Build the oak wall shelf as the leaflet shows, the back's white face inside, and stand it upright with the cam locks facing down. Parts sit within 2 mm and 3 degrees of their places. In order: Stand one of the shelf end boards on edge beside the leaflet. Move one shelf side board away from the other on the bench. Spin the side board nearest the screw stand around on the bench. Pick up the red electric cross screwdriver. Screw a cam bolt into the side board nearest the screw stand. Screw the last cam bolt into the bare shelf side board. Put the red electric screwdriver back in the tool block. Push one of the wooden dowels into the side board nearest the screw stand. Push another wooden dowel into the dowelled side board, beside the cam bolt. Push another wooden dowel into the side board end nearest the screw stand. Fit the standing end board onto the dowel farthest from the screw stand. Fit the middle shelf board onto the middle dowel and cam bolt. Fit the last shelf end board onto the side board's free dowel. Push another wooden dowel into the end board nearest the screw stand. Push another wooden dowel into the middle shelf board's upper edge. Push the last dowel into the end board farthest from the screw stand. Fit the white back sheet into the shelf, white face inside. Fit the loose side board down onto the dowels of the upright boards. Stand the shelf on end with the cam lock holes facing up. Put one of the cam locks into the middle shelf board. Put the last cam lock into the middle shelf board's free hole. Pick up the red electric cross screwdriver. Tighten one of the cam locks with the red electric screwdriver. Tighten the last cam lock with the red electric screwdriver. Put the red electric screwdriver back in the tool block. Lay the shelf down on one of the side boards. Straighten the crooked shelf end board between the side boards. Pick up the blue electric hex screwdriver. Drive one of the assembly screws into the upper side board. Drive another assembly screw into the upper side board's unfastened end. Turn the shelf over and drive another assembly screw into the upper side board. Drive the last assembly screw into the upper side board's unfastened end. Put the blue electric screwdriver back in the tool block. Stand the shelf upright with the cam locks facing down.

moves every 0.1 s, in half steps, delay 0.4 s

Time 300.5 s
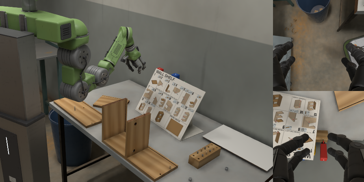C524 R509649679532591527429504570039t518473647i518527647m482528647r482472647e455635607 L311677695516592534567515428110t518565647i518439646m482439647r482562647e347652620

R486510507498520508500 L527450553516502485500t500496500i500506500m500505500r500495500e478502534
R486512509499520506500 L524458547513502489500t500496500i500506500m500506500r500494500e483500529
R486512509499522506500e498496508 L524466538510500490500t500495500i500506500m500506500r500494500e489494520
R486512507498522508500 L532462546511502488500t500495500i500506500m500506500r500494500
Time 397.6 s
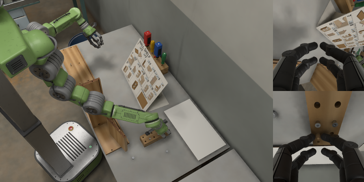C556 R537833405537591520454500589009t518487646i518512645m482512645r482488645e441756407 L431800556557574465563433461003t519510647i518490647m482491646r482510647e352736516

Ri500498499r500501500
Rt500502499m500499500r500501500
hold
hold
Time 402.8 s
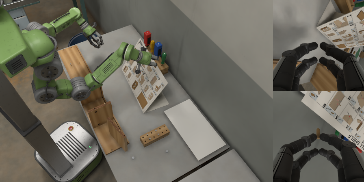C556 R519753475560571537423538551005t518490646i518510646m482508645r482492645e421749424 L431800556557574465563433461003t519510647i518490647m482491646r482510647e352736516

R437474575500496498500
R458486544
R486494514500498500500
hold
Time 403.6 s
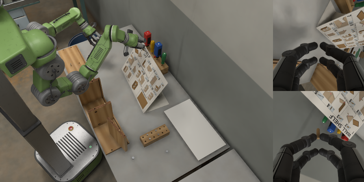C556 R503744498561569540422542546005t518490646i518510646m482508645r482492645e418746431 L430800556557574464563433461003t519510647i518490647m482491646r482510647e352736516

R498500498
hold
hold
hold
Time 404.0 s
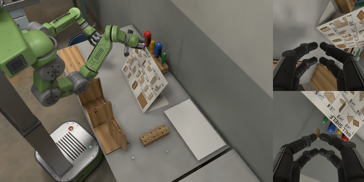C556 R504745498560569540422542546005t518490646i518510646m482508645r482492645e419746431 L431800556557574465563433461003t519510647i518490647m482491646r482510647e352736516

R482494512
R466490528
R450488540
R440488547
R438486543
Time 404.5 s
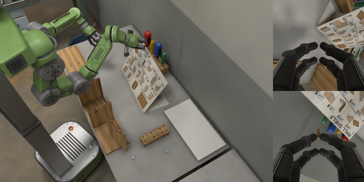C556 R504745498560569540422542546005t518490646i518510646m482508645r482492645e419746431 L431800556557574465563433461003t519510647i518490647m482491646r482510647e352736516

R440486539
R444486533
R446488527
R438484527
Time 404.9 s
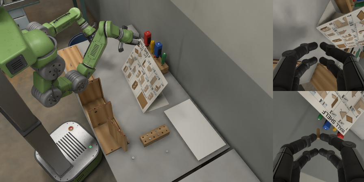C556 R494743506561569540422542546005t518490646i518510646m482508645r482492645e416745433 L431800556557574465563433461003t519510647i518490647m482491646r482510647e352736516

R430482529
R436484523
R444488515500500502500
R434492507500504504500
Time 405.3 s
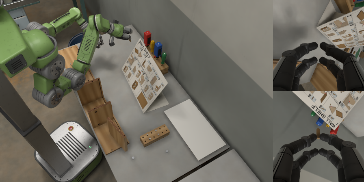C556 R482740514561569540422542546005t518490646i518510646m482508645r482492645e413744436 L431800556557574464563433461003t519510647i518490647m482491646r482510647e352736516

R420492503500506506500
R428496497502506506500
R444504491502506506500
R444514477502510510500e486504484
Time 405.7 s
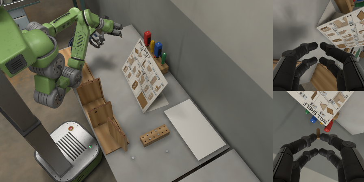C556 R469737519561569540422542546005t518490646i518510646m482508645r482492645e409742437 L430800556557574464563433461003t519510647i518490647m482491646r482510647e352736516

R438522467502514512500e484512478
R446528463502514512500
R458532460502514512500
R466536458504514514500
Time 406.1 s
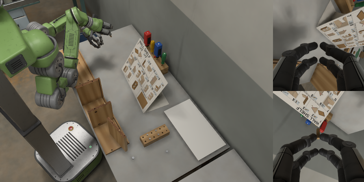C556 R454737518560571538423538550005t518490646i518510646m482508645r482492645e405741436 L430800556557574464563433461003t519510647i518490647m482491646r482510647e352736516

R468542454504514514500
R467554442504518518500
R467564434504522520500
R473560438502522518500
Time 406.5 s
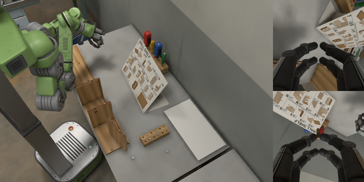C556 R443742511557575534425531559005t518490646i518510646m482508645r482492645e402743429 L430800556557574464563433461003t519510647i518490647m482491646r482510647e352736516

R481550450502518514500
R486546456502514514500
R488546456502514514500
R487554450502518514500
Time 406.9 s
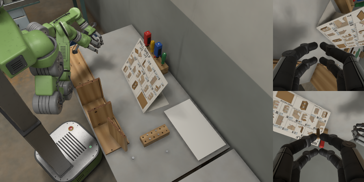C556 R435754500552580529431519569005t518490646i518510646m482508645r482492645e400745416 L430800556557574464563433461003t519510647i518490647m482491646r482510647e352736516

R487560444504518516500
R489552450504516514500
R492542460502512510500
R494542462502512510500t500502500i500495498r500501500
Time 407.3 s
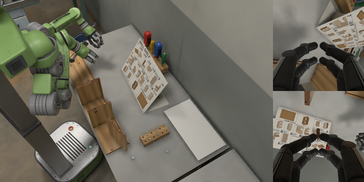C556 R432765489547585525438511578005t518490646i518510646m482508645r482492645e400746405 L431800556557574464563433461003t519510647i518490647m482491646r482510647e352736516

R494546460502514512500
R496530472502510508500
R498510490
R498500498t500504498m500498500r500501500
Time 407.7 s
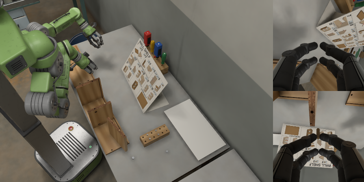C556 R430776479541588522447504585005t518490646i518510646m482508645r482492645e399746393 L431800556557574465563433461003t519510647i518490647m482491646r482510647e352736516

hold
hold
R498502500502500498500e500512500 Le500498500
R498504498504500496500
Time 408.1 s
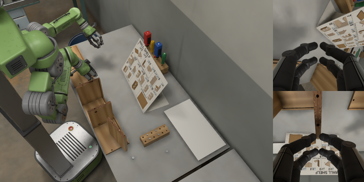C556 R429783474538590521453499588005t518489647i518509646m482508645r482493645e397748387 L431800556557574465563433461003t519510647i518490647m482491646r482510647e352736516

R498504498506500496500
R498504498504500496500
R498506498504500496500
R498506498506500494500
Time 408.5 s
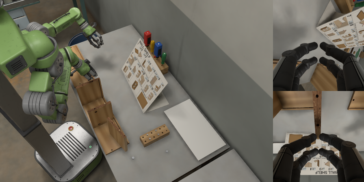C556 R429783474538590521453499588004t518490646i518509646m482507645r482493645e398748387 L431800556557574465563433461003t519510647i518490647m482491646r482510647e352736516

R498506498506500494500
R498506498504498496500
hold
R498500498502500498500
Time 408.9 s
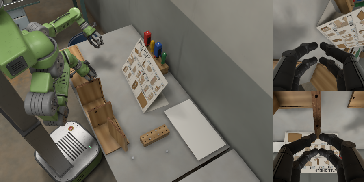C556 R429784474541588524453498588004t518490646i518509646m482507645r482493645e398749385 L431800556557574465563433461003t519510647i518490647m482491646r482510647e352736516

hold
R498500498500500500500
hold
hold
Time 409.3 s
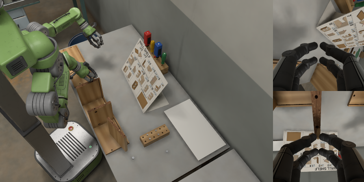C556 R429785474543586527452497588004t518490646i518509646m482507645r482493645e399750382 L431800556557574465563433461003t519510647i518490647m482491646r482510647e352736516

R498502500e500506504
R498506500e500514504 Le500500500
R498506498
R498506498
